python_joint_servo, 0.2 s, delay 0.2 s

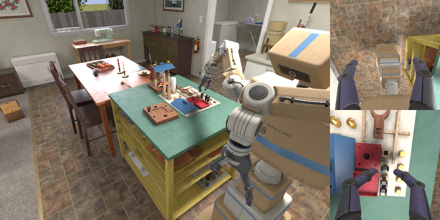R joints 50 139 -132 77 -7 32 -130, -217 -748 104, 1 -26 -97, -100 -4 0, 40, tips 0 -29 146, 0 28 146. L joints 135 -12 -121 67 -70 54 -103, 407 41 264, 0 0 -100, 0 -100 0, 126, tips 0 75 146, 0 -74 147. Torso joints 483. Base. Camera 764 242 768, -44 -72 -53, -85 53 -2
right.servo_j([0.865, 2.426, -2.308, 1.336, -0.125, 0.560, -2.269])
right.gripper.move(0.040)
right.move_thumb(0.000, -0.029, 0.146)
right.move_index(0.000, 0.028, 0.146)
left.servo_j([2.352, -0.207, -2.111, 1.178, -1.222, 0.944, -1.797])
left.gripper.move(0.126)
left.move_thumb(0.000, 0.075, 0.146)
left.move_index(0.000, -0.074, 0.147)
torso.move(0.483)
base.move(0.000, 0.000, 0.000)

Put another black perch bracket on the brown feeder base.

right.servo_j([0.864, 2.422, -2.305, 1.336, -0.127, 0.558, -2.266])
right.move_thumb(0.000, -0.028, 0.145)
right.move_index(0.000, 0.029, 0.146)
